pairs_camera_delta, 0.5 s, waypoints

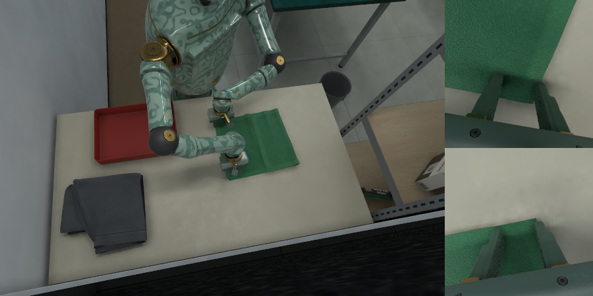R 49 117 1164, 3 66 75, -97 21 -14, 40. L -11 -114 1256, -5 38 92, -97 21 -14, 40. Base. Camera 1136, 6 -37 -93

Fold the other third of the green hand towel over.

R: position x=+5 y=+0 z=+2 rotation rx=-0.4 ry=-0.2 rz=+0.2 grip=-12 | L: position x=+6 y=+0 z=+3 rotation rx=+0.6 ry=+0.3 rz=+0.0 grip=-8 | base forward=+0 left=+0 turn_left=+0.0
